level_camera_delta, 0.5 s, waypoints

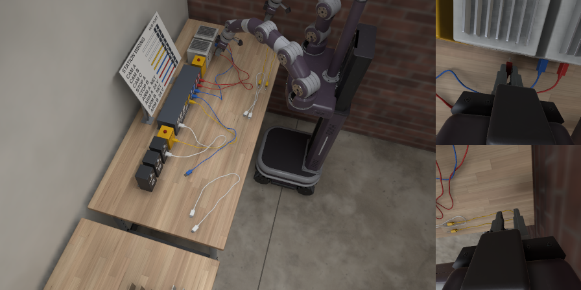R 278 1367 1683, -21 98 7, 29 0 96, 24. L 2 1488 1555, -33 94 10, 29 0 96, 12. Base. Camera 1551, 0 85 53, 100 0 0

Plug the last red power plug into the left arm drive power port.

R500500500 L494500502500500500488 B500500500
